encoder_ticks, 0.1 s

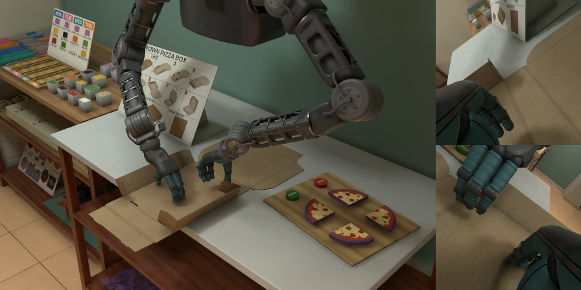R joints 10 29 -64 98 47 -45 -42, 273 12 876, 1 2 -100, 2 100 2, 96, tips 15 -8 123, 21 104 125, 4 104 125, -13 105 121. L joints 14 59 -82 120 43 -30 -30, 162 113 905, 0 0 -100, 2 100 0, 49, tips 16 -15 124, 21 -79 125, 4 -79 125, -12 -79 122. Torso joints 592. Base. Camera 1133 1084 1793, -62 -62 -49, -71 71 0
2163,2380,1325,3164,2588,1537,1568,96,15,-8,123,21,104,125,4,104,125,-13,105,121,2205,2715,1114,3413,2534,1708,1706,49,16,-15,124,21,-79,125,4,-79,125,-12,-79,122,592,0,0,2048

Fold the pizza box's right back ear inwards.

2162,2379,1323,3158,2582,1531,1571,82,16,-6,123,21,105,125,5,98,127,-13,105,121,2256,2736,1092,3385,2638,1733,1627,48,15,-17,124,21,-79,125,4,-79,125,-12,-79,122,591,0,0,2048
